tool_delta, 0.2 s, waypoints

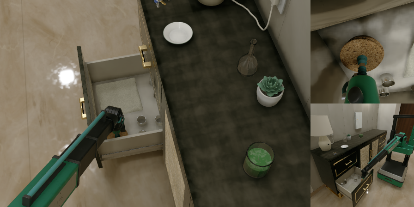R -218 1768 960, 0 100 0, -20 0 98, 0. Camera 1989, -2 84 54, 100 2 0

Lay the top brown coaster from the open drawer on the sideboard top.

R500500490
